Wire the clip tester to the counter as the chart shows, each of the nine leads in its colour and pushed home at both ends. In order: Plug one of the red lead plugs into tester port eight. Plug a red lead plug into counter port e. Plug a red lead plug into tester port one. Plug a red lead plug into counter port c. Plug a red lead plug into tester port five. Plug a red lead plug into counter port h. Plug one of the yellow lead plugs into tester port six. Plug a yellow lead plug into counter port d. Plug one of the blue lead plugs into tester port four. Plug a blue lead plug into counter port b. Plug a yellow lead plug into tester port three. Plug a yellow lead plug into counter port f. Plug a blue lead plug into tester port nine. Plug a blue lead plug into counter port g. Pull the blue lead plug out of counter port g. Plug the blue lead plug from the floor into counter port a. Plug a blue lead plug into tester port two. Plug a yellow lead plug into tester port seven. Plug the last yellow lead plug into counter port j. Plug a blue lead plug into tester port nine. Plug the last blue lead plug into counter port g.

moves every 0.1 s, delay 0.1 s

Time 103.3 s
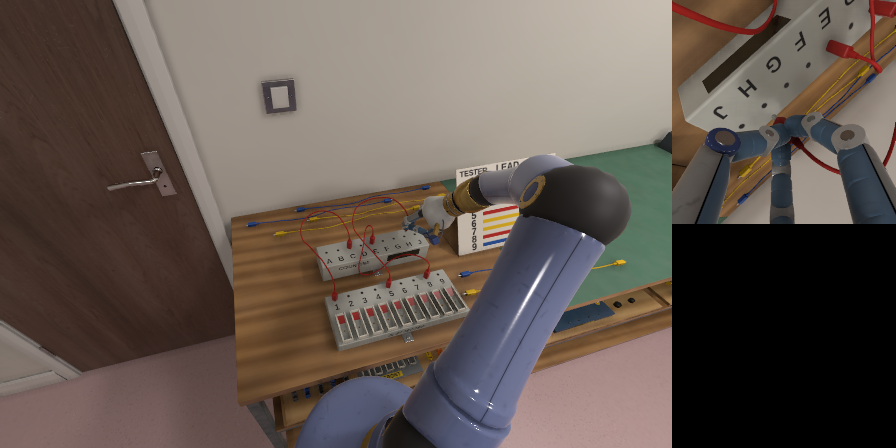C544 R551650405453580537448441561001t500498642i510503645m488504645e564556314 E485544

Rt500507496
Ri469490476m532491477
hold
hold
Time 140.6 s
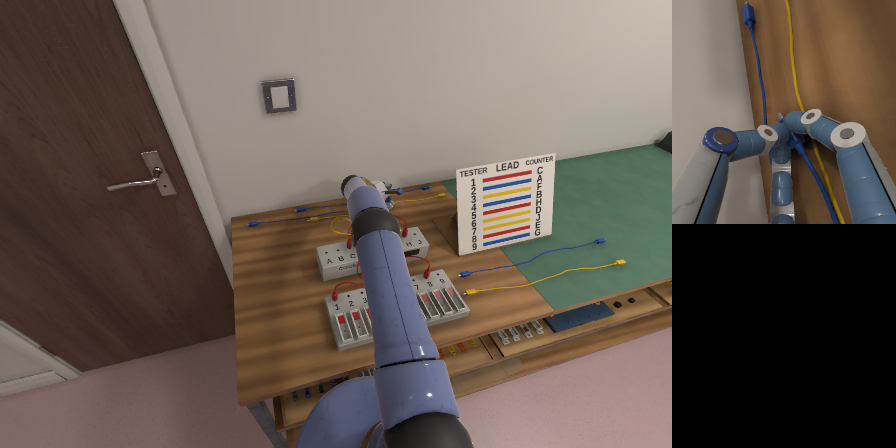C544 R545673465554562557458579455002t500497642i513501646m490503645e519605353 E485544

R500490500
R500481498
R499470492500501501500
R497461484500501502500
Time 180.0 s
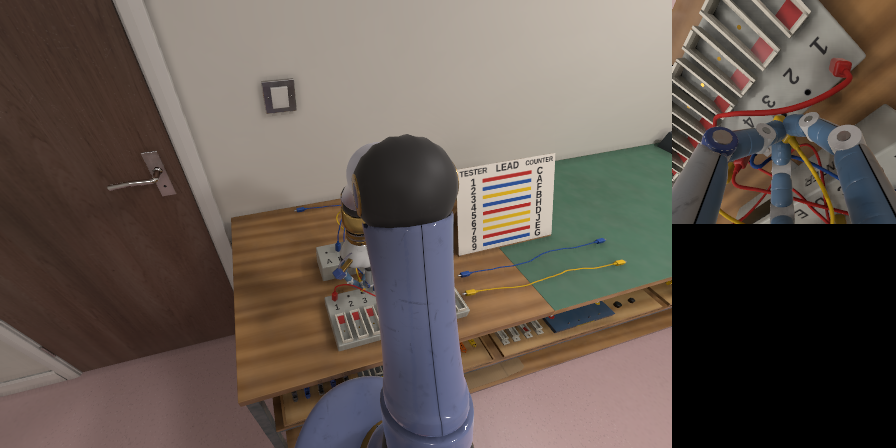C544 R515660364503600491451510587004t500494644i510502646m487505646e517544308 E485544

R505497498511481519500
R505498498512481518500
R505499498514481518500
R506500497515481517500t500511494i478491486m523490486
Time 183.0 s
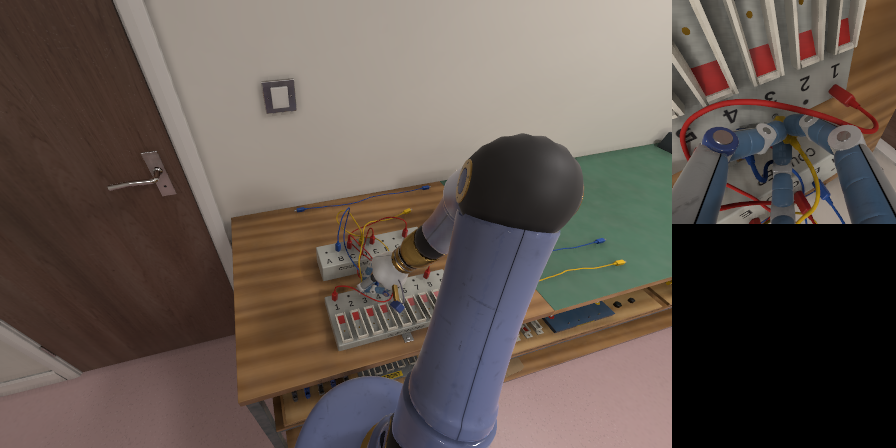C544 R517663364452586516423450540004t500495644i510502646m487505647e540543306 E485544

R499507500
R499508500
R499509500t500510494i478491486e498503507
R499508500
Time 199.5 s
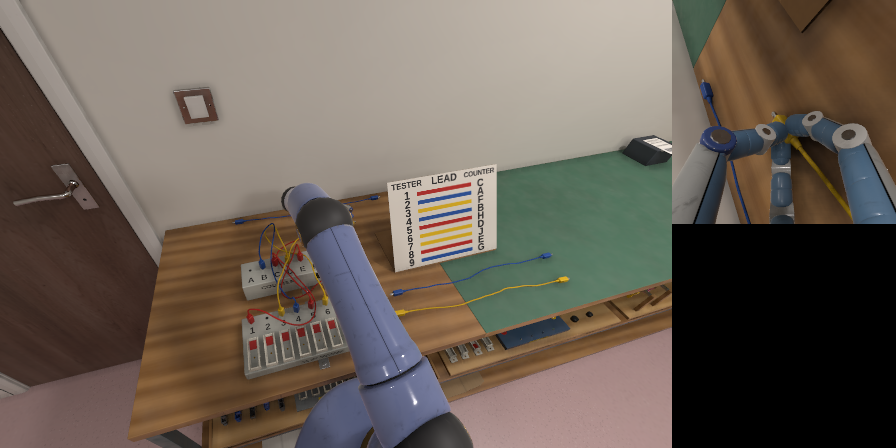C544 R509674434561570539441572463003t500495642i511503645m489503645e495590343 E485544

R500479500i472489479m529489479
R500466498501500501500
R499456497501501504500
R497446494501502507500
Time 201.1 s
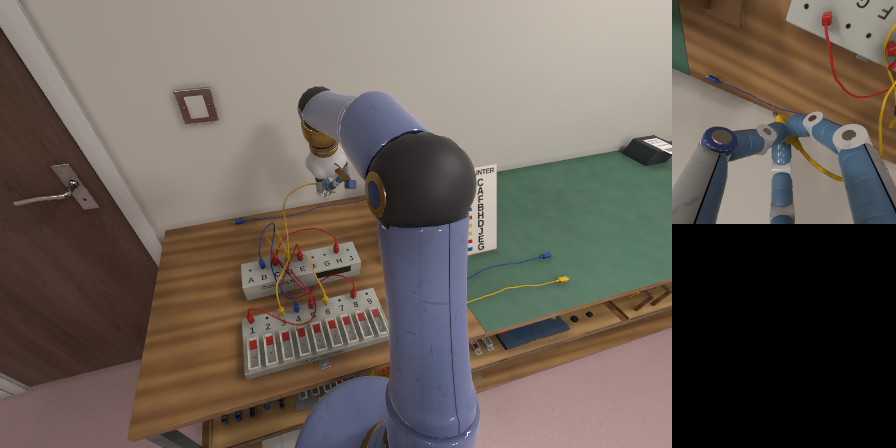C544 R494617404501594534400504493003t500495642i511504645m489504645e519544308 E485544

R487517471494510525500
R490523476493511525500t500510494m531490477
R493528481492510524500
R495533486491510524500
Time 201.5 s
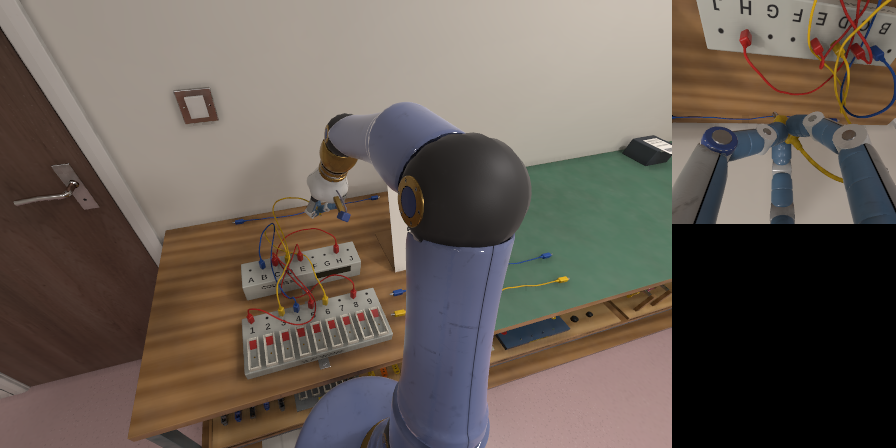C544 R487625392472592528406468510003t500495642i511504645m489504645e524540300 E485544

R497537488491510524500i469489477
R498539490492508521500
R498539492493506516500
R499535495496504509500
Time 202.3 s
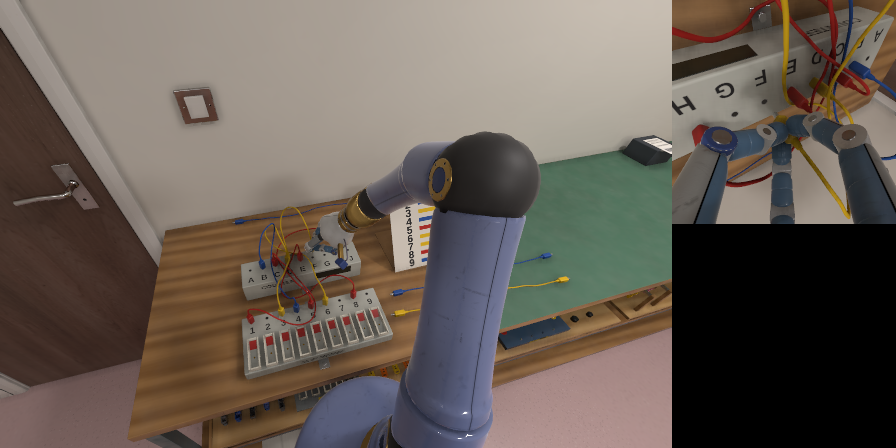C544 R485650386443579522426439529003t500495642i511504645m489504645e535546312 E485544

R500500500t500508495i469490477
Rm532491476
hold
hold
Rt500508496
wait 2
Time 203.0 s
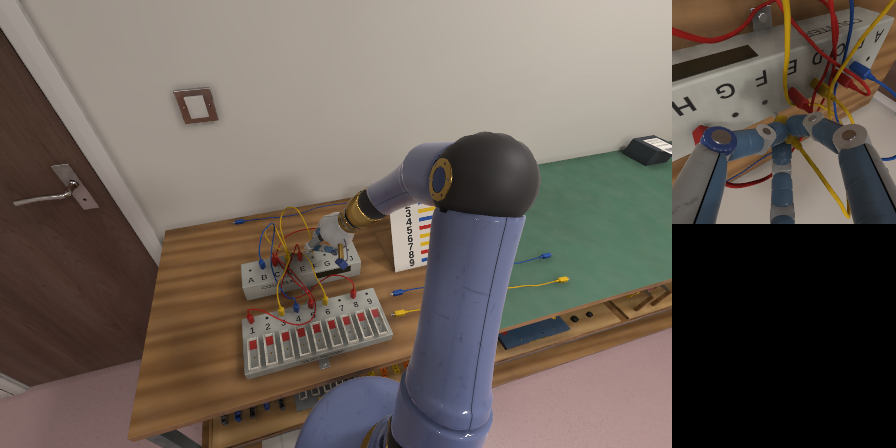C544 R485650386443579522426439529003t500495642i511504645m489504645e535546313 E485544

R501505501
R501510501500500499500
R500510500t500507496
R499508500
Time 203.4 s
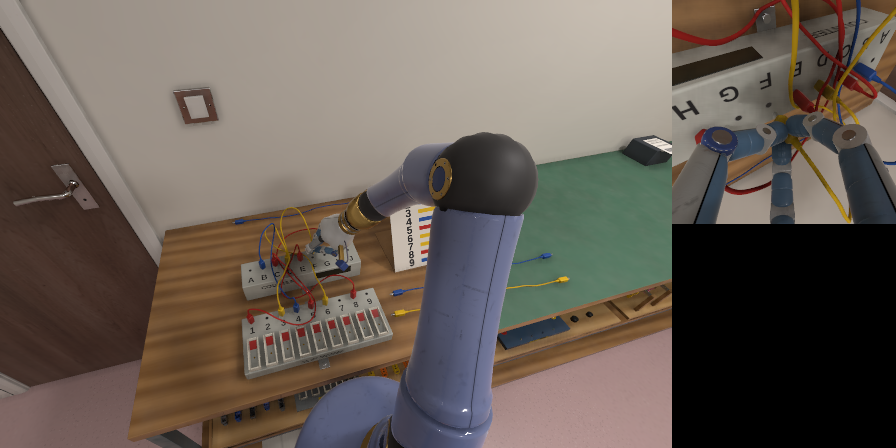C544 R485652386444580522426440529003t500495643i511504645m489504645e536547314 E485544

R499506501
R499505502
R499504501i468491476
R500504500
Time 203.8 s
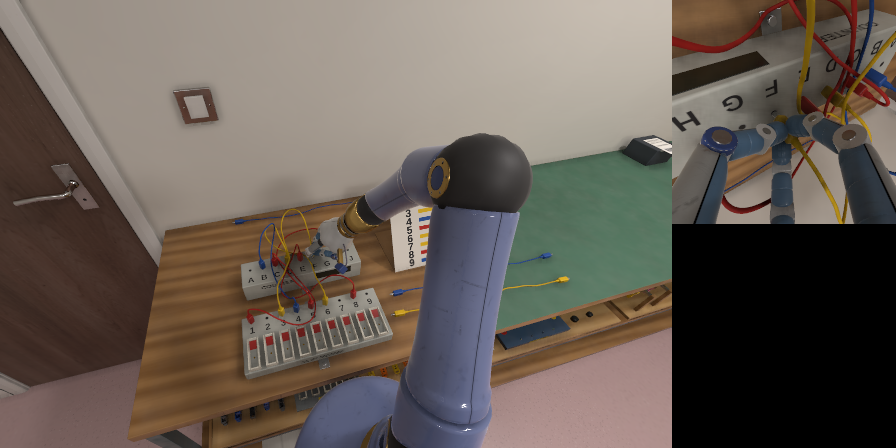C544 R484655387444580522426440529003t500495643i511504645m489504645e536548316 E485544

Ri469491477m532492476
Rt500506497m532492477
hold
hold
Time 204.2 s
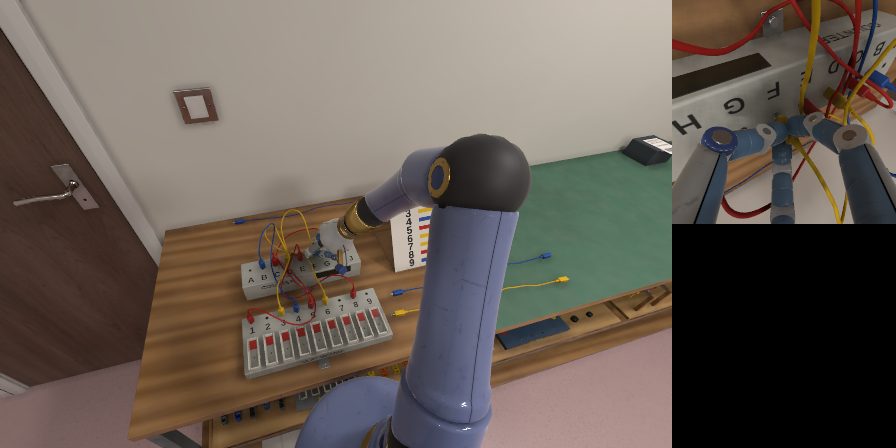C544 R484656387444580522426440529003t500495643i511505645m489504645e536548317 E485544

R499505501
R499507501
R499509501t500505497
R499510500m532491476
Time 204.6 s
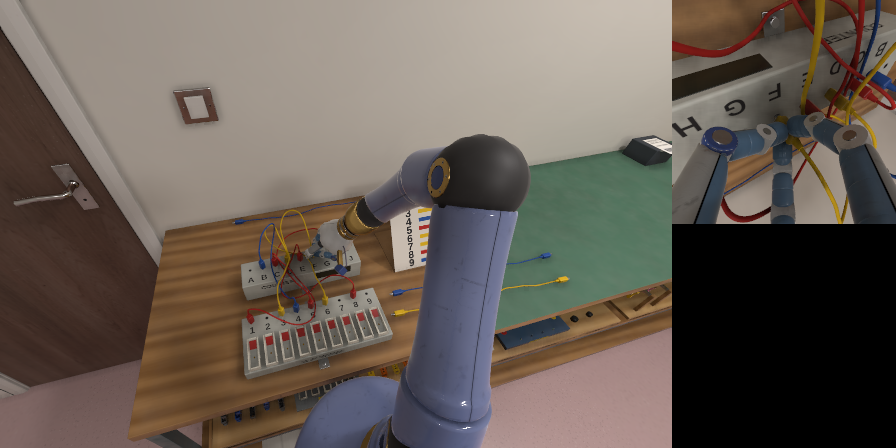C544 R484657387444580522426440529003t500496642i511505645m489505645e537549318 E485544

hold
Rt500514491i472485480m528485479
hold
hold
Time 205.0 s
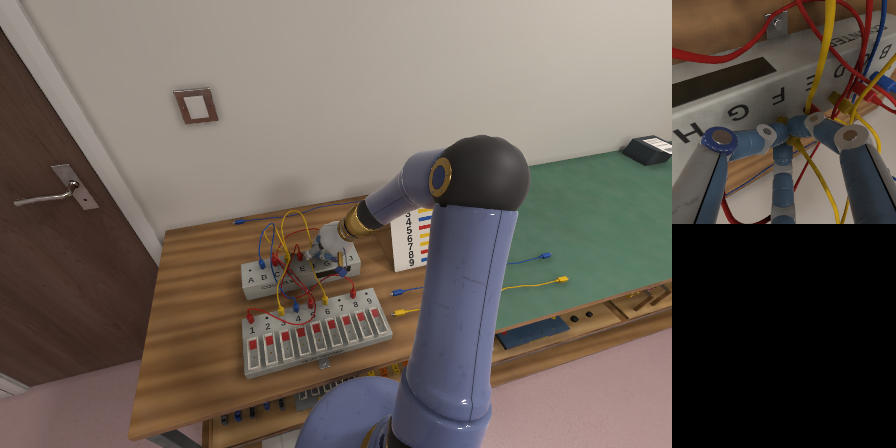C544 R484658387444580523426439529003t500496642i511505645m489504645e537549318 E485544

R498503501t500511493i475487483m525487482
R498502501t500500499i486494492m513494492
R498501501t500487504i501503500m499503500
Rt500483505i506506502m493506502
R499501501t500483505i507507502m493508502
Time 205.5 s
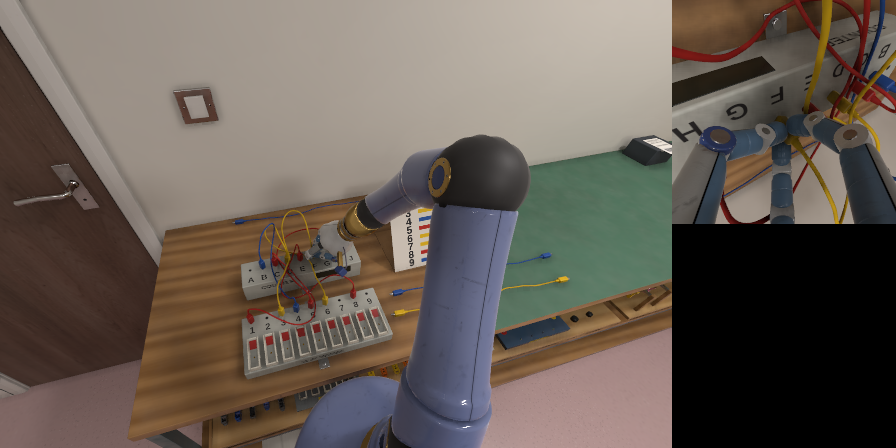C544 R484657387444580523426440529006t500493643i512505645m488504645e537549318 E485544

R500499501t500492502i507506502m493507502
R501498500i503502501m497502501
R502496499t500495501m500500499
R505492498t500495501m501499499
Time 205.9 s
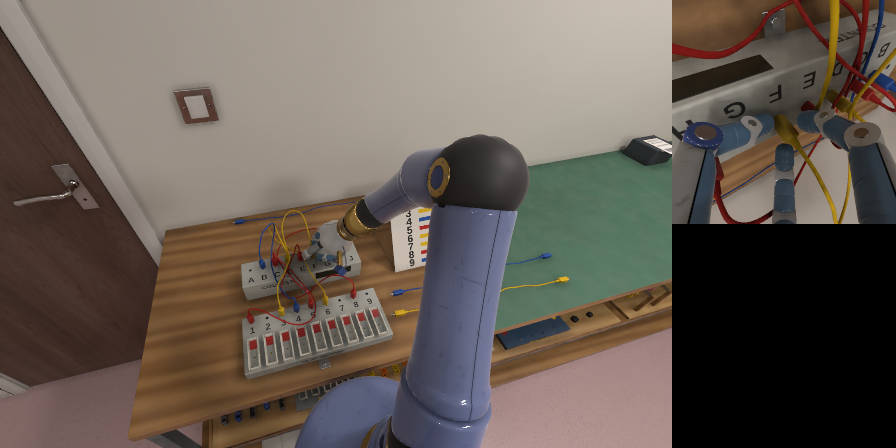C544 R484657387444580522426440529026t500481646i519511647m481512647e537549318 E485544

R507489497t500498501
R505493498t500501500i499500500
R501497500t500502500
hold
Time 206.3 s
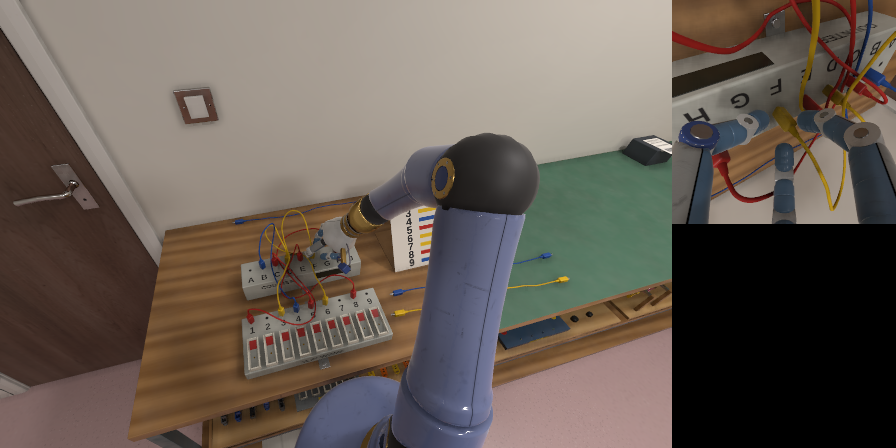C544 R486654386444580523426440529028t500477647i519511647m482511646e537547315 E485544

hold
R507485497t500498500i502501500m498501501
R515469495500499499500t500494500i505503500m495503501
R516459497500495494500m495503500
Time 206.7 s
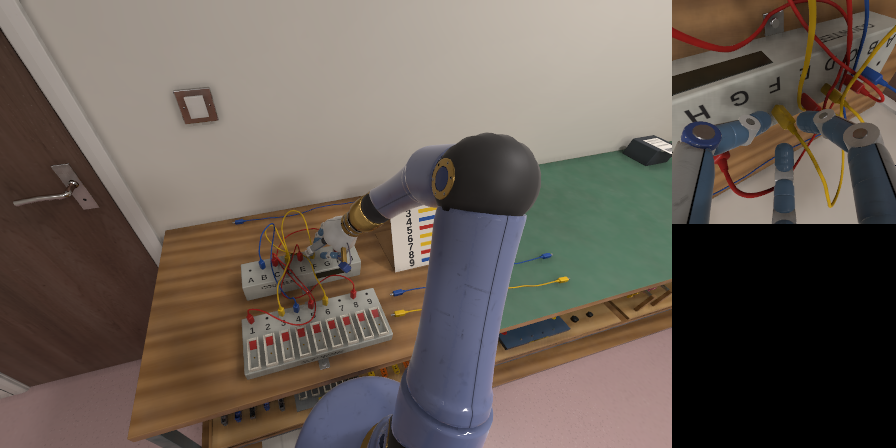C544 R488651385444580522426440529027t500478647i518511647m481511646e537546312 E485544

R514455503499490488500
R510455508498485483500
R508458511499483480500
R507463516501482480500
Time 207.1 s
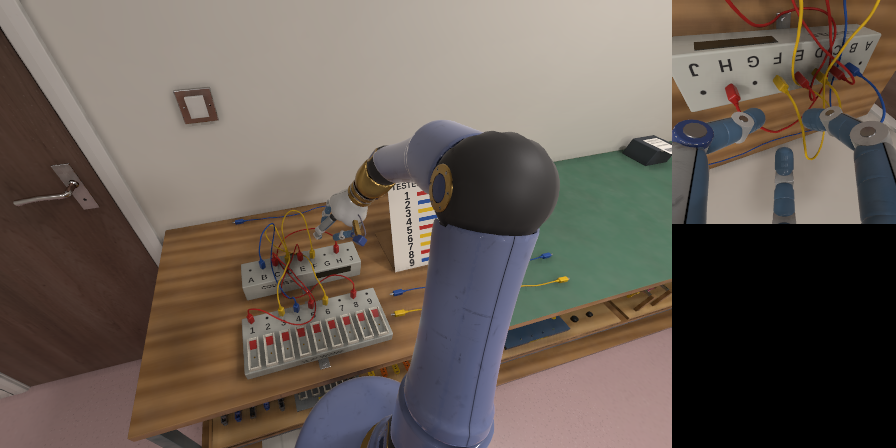C544 R494632386455588515414453518038t500473647i523514647m477514646e532541304 E485544

R507467521502482481500
R509473526503482481500
R511480531504482481500
R512487535505482482500
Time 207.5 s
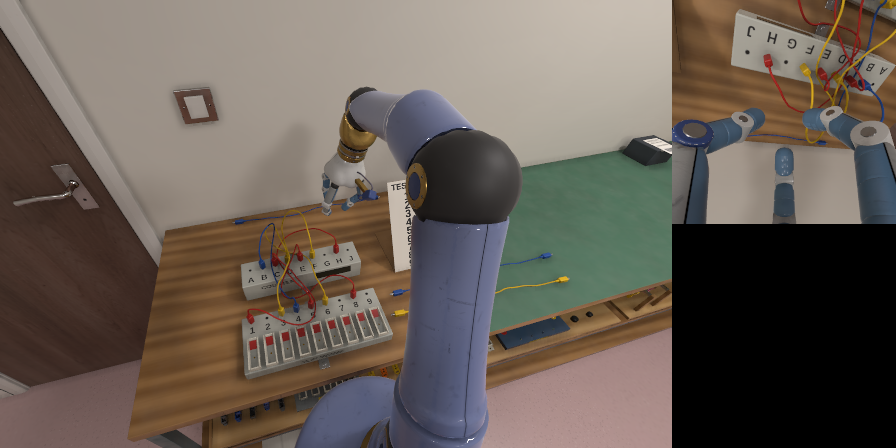C544 R498618394479597509402480492038t500473647i523514647m477514646e528544309 E485544

R513493538506482482500
R514498540508482481500
R515500541509482481500
R515500540510483482500
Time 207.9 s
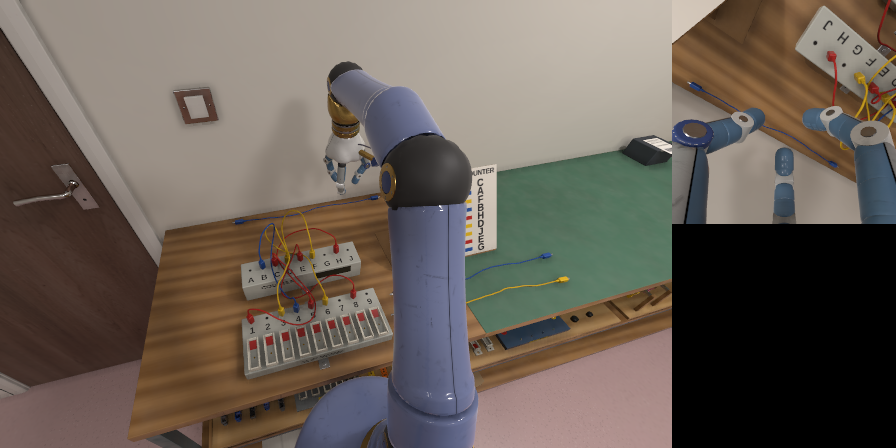C544 R505614410503599514407508465038t500473647i523514647m477514646e523552322 E485544

R515502540510484483500
R514511538511486484500
R513522536511487484500
R513530535511487484500
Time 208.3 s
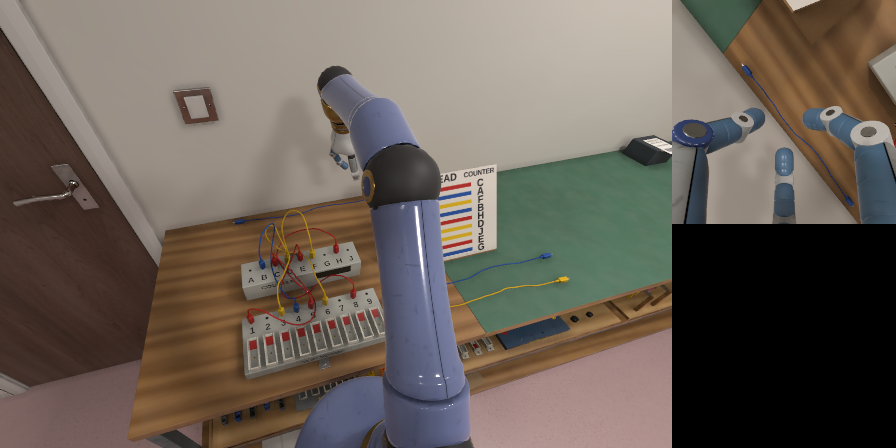C544 R512616427522593531423535448038t500473647i523514647m477514646e520559329 E485544

R513537535512487483500
R513542534512488484500
R512545534511489486500
R512549532510491487500
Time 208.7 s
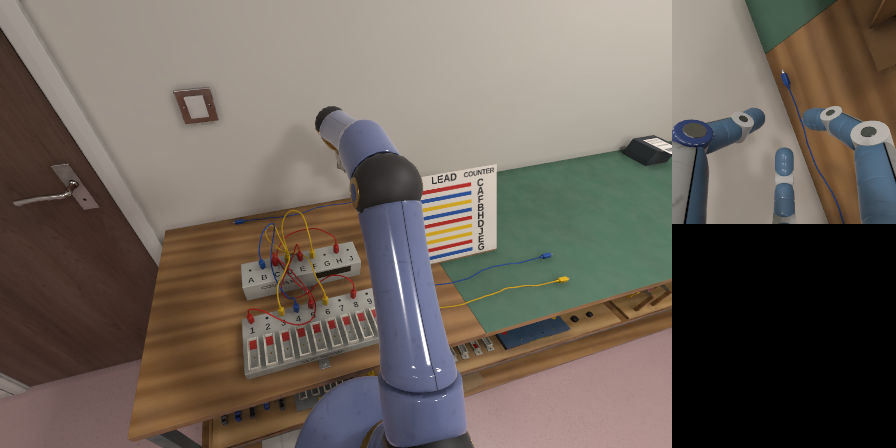C544 R519631443536579549444560443039t500473647i523514647m477514646e516565335 E485544

R511552529509492489500
R510550525508494491500
R509545521506496493500
R508537517504497496500
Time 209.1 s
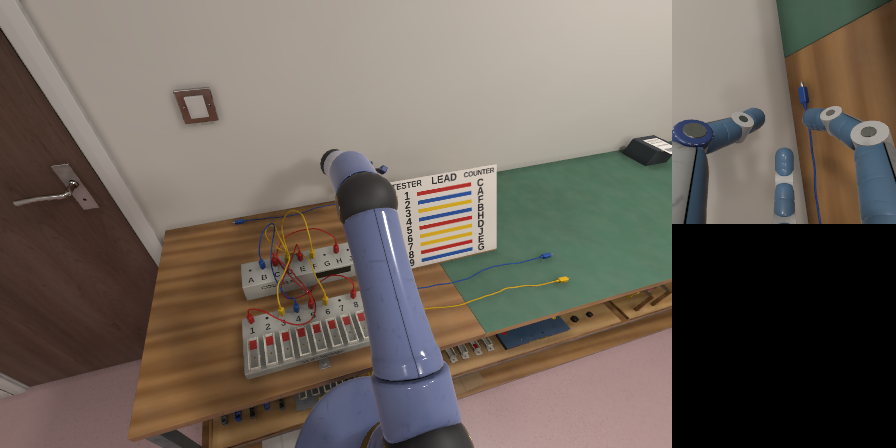C544 R524652457542566562462575446039t500473647i523514647m477514646e511579343 E485544

R507528514503498498500
R505516508
hold
hold
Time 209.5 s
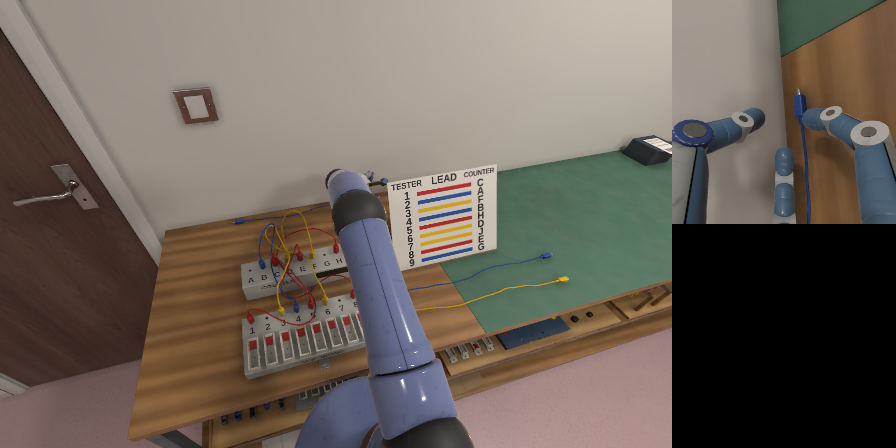C544 R528663463543562566466579448039t500473647i523514647m477514646e509590348 E485544

hold
R508506508
R516512515
R517516516
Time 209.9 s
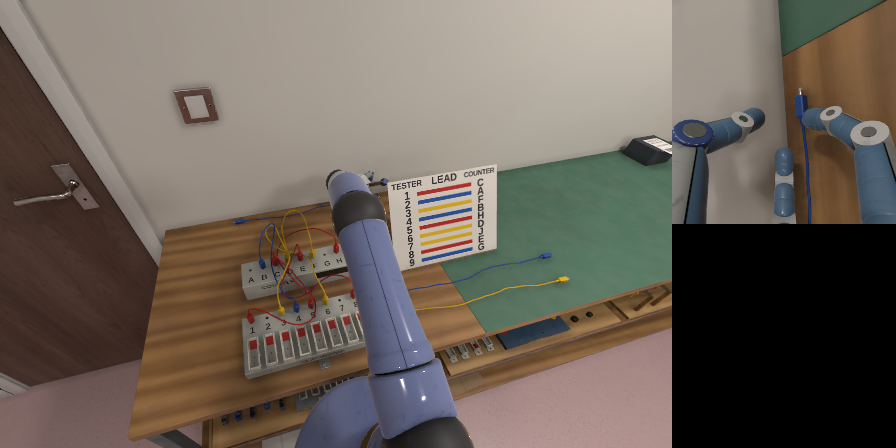C544 R529664464543561566466579449039t500473647i523514647m477514646e511592349 E485544

R512516512
R507514507
R503512504
R501506502
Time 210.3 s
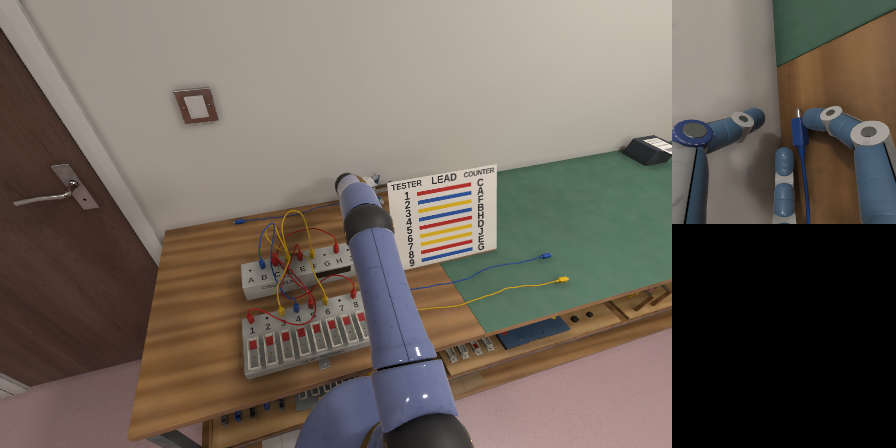C544 R534672469543562566466579448039t500473647i523514647m477514646e515602352 E485544

R500502500
hold
hold
Rt500506500i495498500m504498501
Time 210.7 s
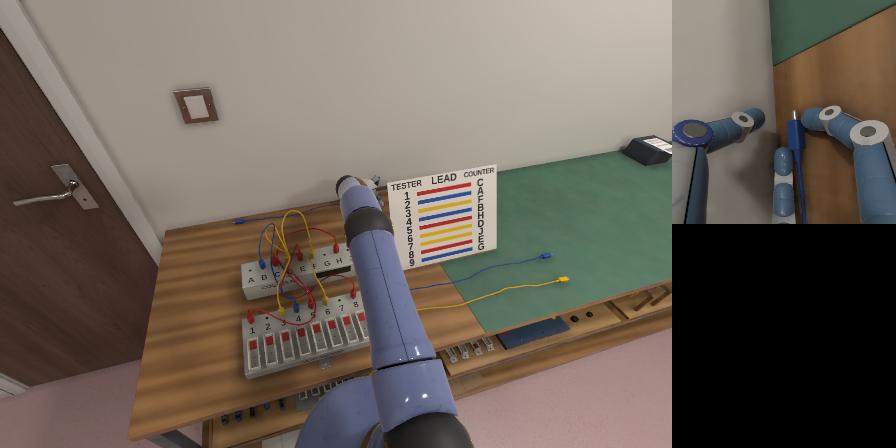C544 R534673470543562566466579448038t500473647i523513647m477513646e515604353 E485544

Rm509495501
Rt500506500i495498500m504498500
Rt500506500i495497500m506497500
Rt500503499i497498499m504498498
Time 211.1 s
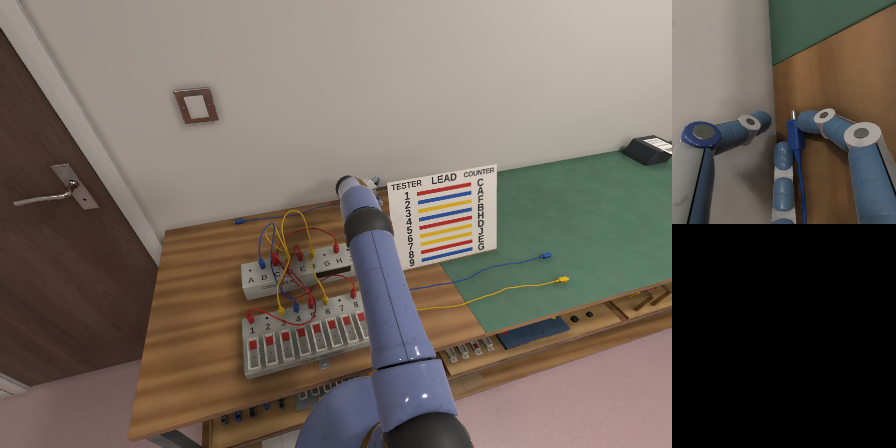C544 R534673470543562566466579448026t500479647i518511647m482510647e515604353 E485544

Rt500506497i492495496m509495496
Rt500502499i498499499m502499499
R500500500t500504499i495497498m505498498
Rt500506498i491496496m508496496
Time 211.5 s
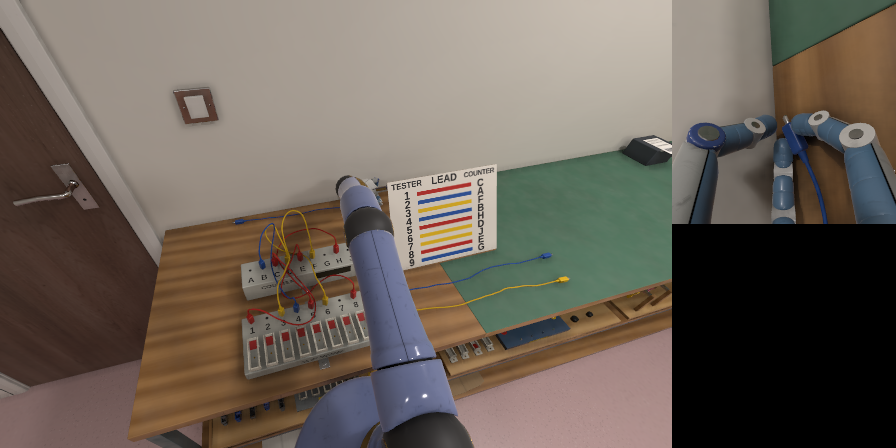C544 R534673470543562566466579448016t500484645i515508645m486507645e515604353 E485544

R500501500t500508497i489494495m511495495
Rt500496502i501502502m498503502
R500501500i502504502m497505502
Ri502505502m497505503
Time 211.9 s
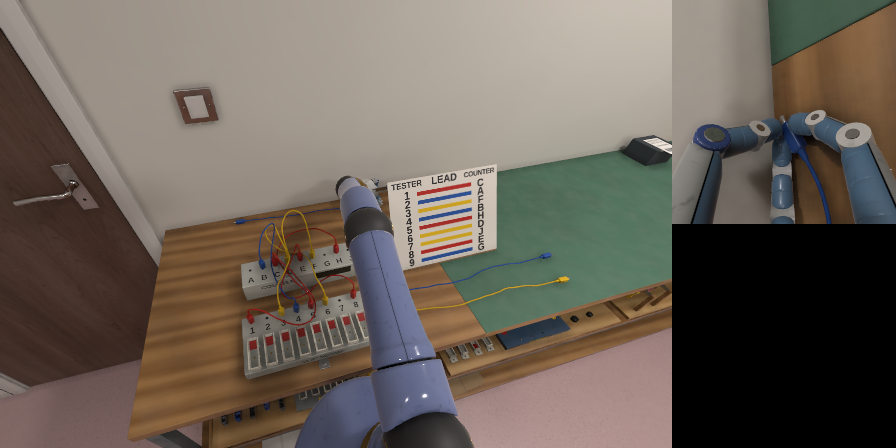C544 R534674470543562566466579448013t500487645i514506646m487506646e515604353 E485544

Ri501503501
Ri500501500m499500500
hold
Rm500500499
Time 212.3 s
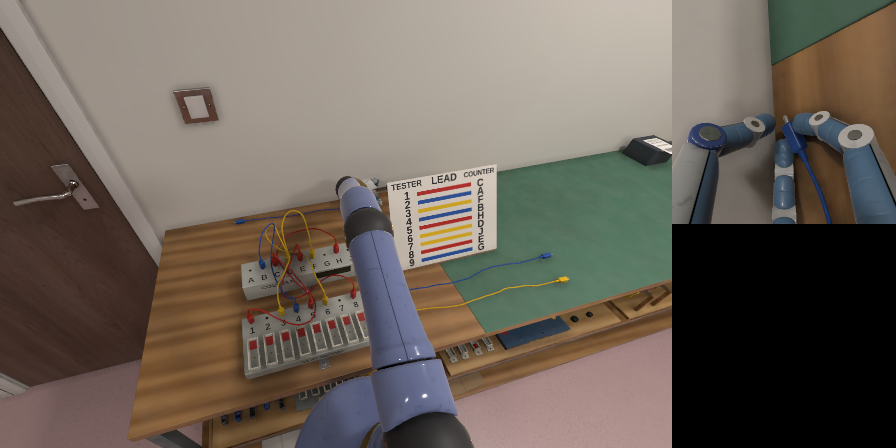C544 R534674470543562566466579448019t500483647i515509647m485509647e515605353 E485544

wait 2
Rt500494500i506503500m495503500
R500499500t500493500i508505500m494504500
R501498500t500494500i509505500
R500498500i507505500m496503500
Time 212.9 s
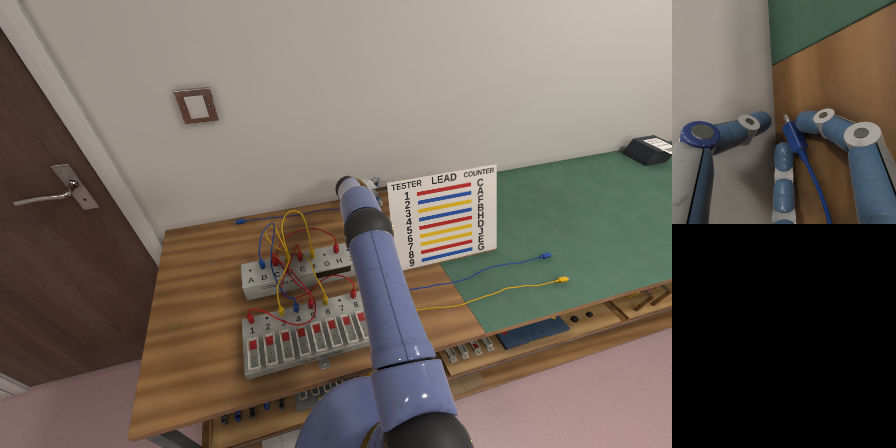C544 R534673470543562566466579448029t500477647i519511646m481511646e515605353 E485544

R499498498m498501500
R498498497
R498500497
R498502497i498499501
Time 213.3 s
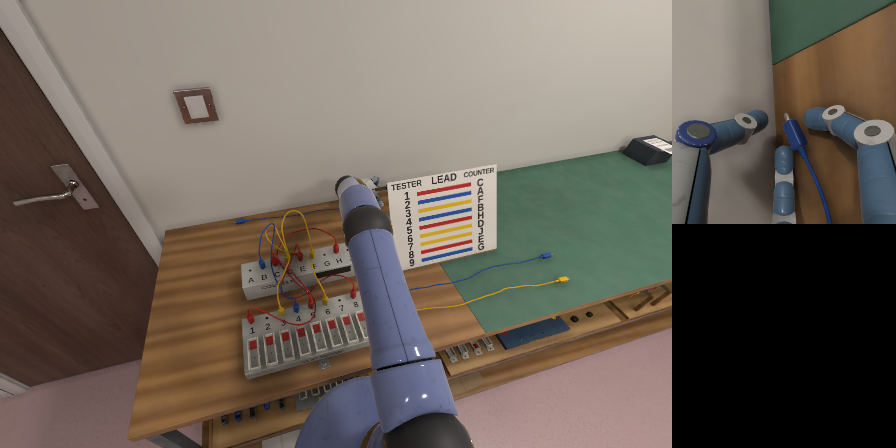C544 R534673469543561566466579449036t500476647i525515646m479513646e515603352 E485544

R498503498i497498501
Ri497500501
Ri497501500
Ri497502500m500501501
Rt500503500i496500500m501500501
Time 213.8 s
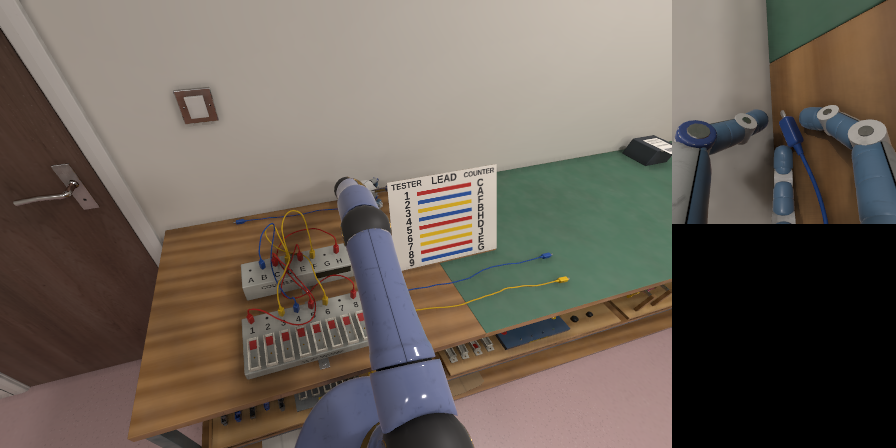C544 R533673468543561566467579448033t500476647i522511647m479511646e514602352 E485544

Rt500505500i495499500m503499501
Rt500505500i495498500m504498500
Rt500505500i495498500m505498500
Rt500505500i495498500m505498500
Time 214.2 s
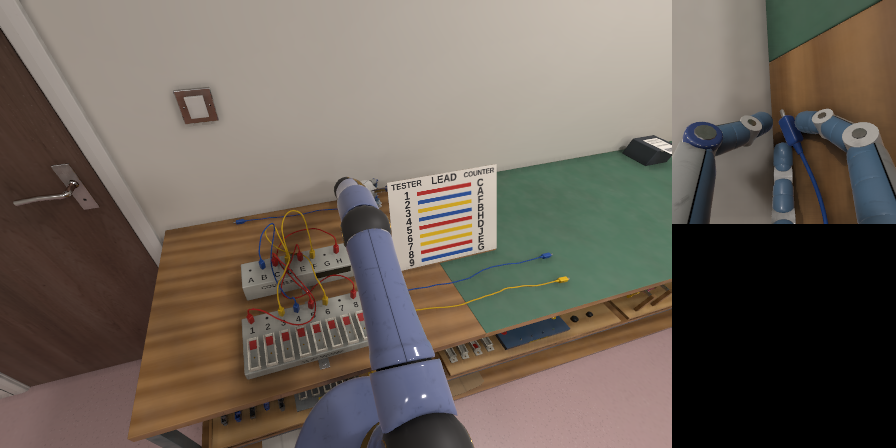C544 R533674468543562566466579448024t500481647i517509647m482510647e514602352 E485544

Rt500505500i495498500m505498500
Rt500505500i496497500m505498500
Rt500505500i499500500m501500500
Rt500502499i496498498m504498498
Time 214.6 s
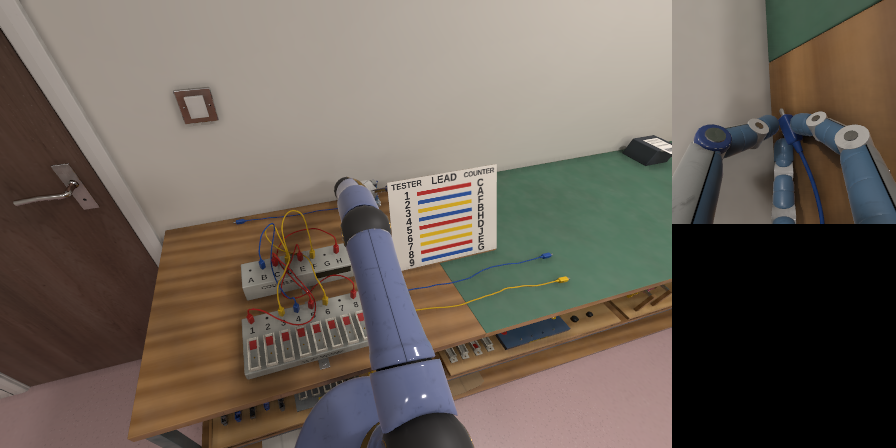C544 R533674468543562566466579448014t500487647i514507647m486508647e514603352 E485544

Rt500508495i487493492m513493492
Rt500515491i477487485m523487485
Rt500519488i471485478m529485479
Rt500515490
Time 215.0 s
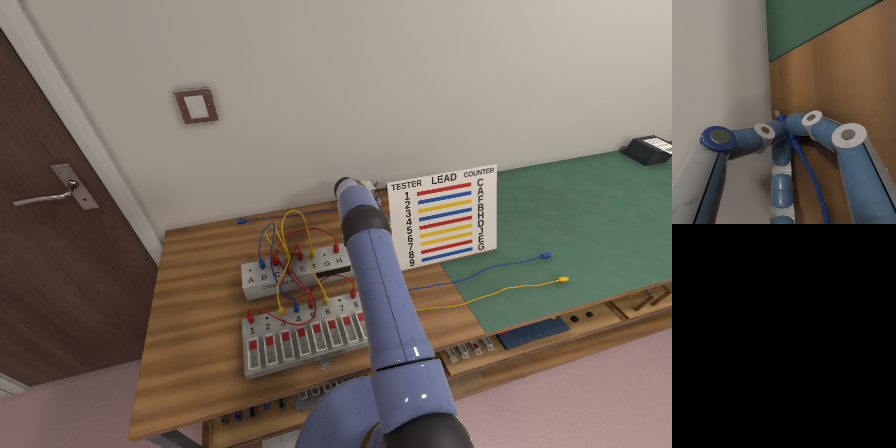C544 R533674468543562566466579448004t500494643i512503645m488504645e514603352 E485544

Ri471489479
hold
Rt500513491
Ri470489478m527488480
R500498500
R500490500
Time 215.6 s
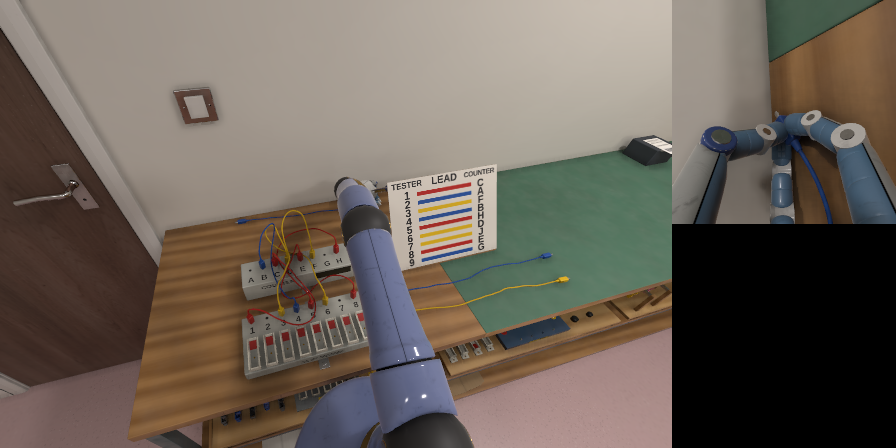C544 R533674468543562566466579448003t500495642i512502645m489504645e514603352 E485544

R499480499
R492468495499500501500
R482461491499501502500
R472456485499502504500
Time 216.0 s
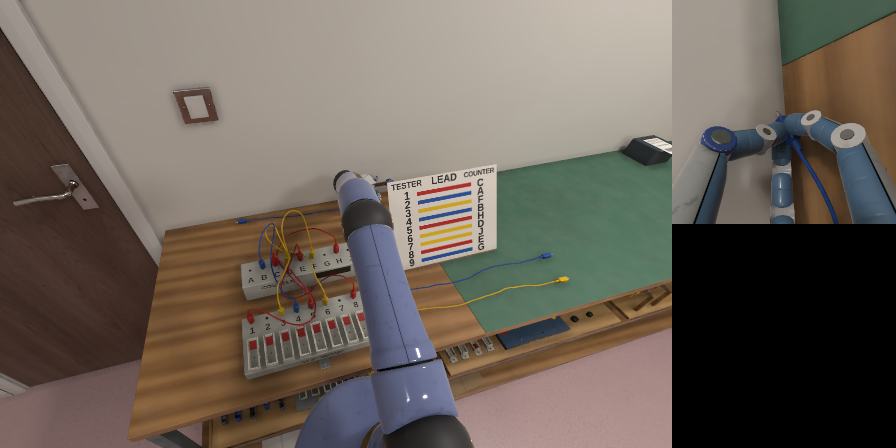C544 R532665467542562566466578448003t500495642i512502645m489504645e514596351 E485544

R462455480498503506500t500512492i470490478
R458456477497504508500
R456458477496504509500
R457459475495505510500
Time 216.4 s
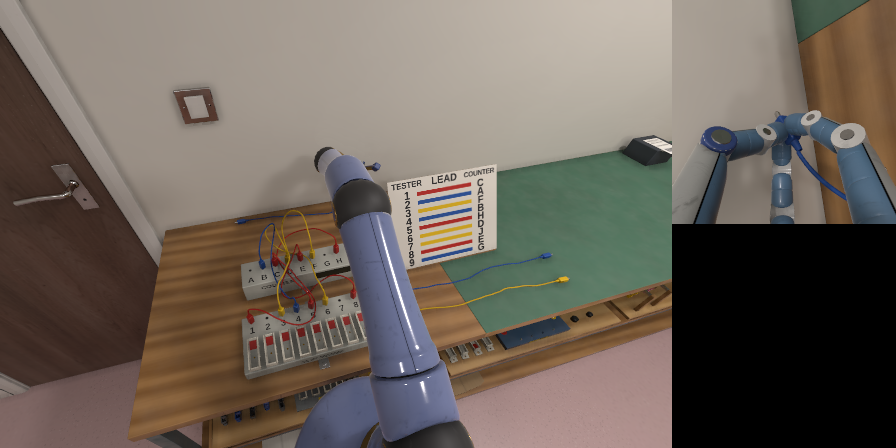C544 R516646459539567563457574448003t500495642i512502645m489504645e510581344 E485544

R460460471495506512500i469491478m528489480
R469463464495507513500
R479467457495507513500
R492473451494508514500
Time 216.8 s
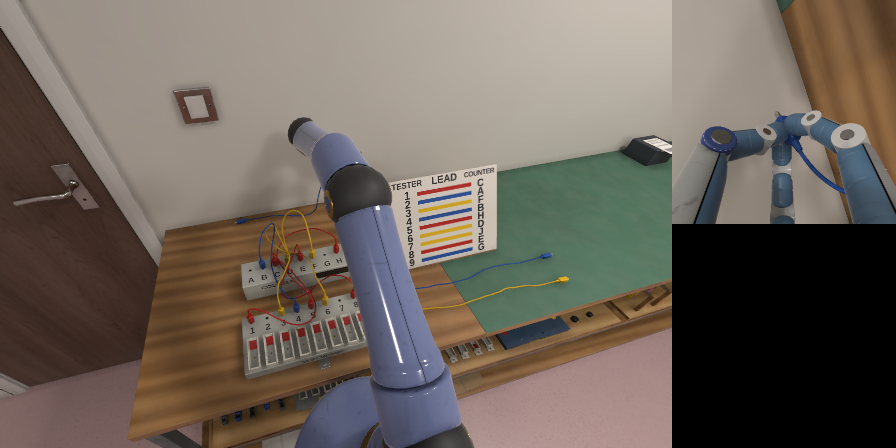C544 R500630446532577556441562448003t500495642i512503645m489504645e508568335 E485544

R504480448493509516500t500512493
R514485446493510517500i468491477
R519489445493511518500
R521491446492513519500t500511493
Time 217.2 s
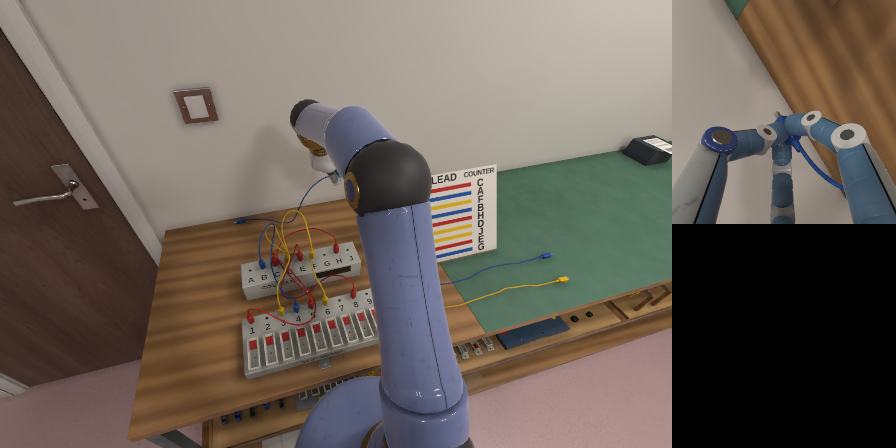C544 R500621424519586547423543453003t500496642i512503645m489504645e516551319 E485544

R521493447491514519500i468491477
R521495449491514519500m529489479
R521497450492514520500
R521499451492514520500
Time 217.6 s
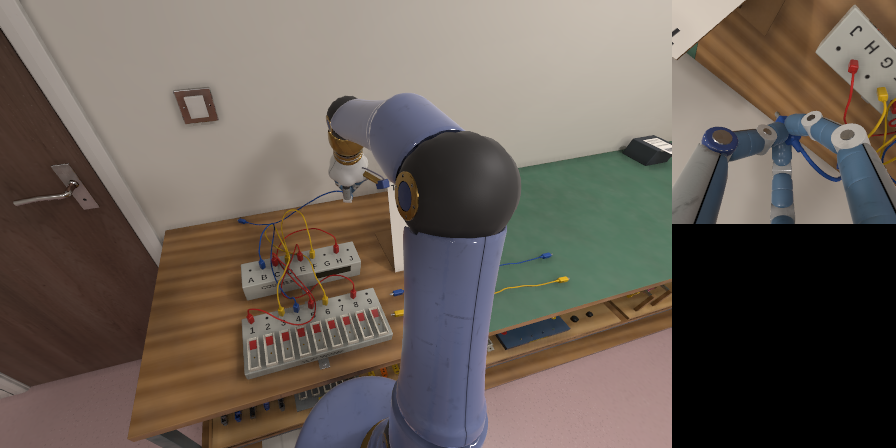C544 R508618400502593536407514467003t500496642i511503645m489504645e525540301 E485544

R520503452491515520500
R518510455491515520500
R517519459492515519500
R515530465492515519500t500510494i467491476
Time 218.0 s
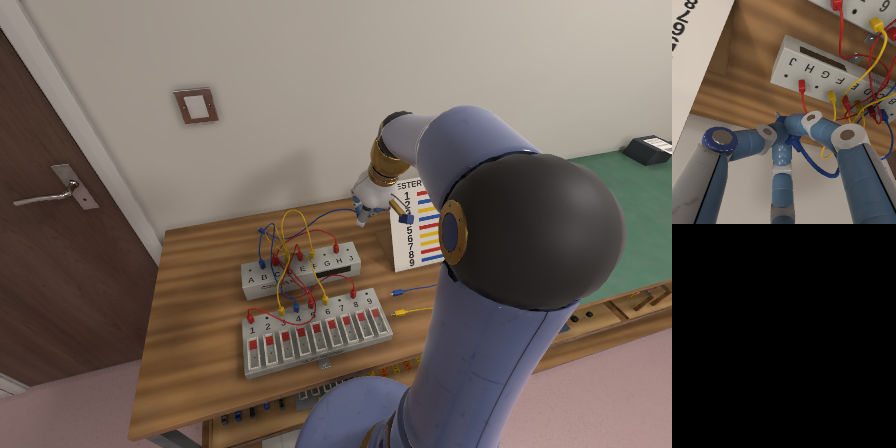C544 R515619380480594528402483488003t500496642i511503645m489504645e529535284 E485544

R512539472492515519500
R509546479492514519500
R507549484493513518500
R506548488494511515500
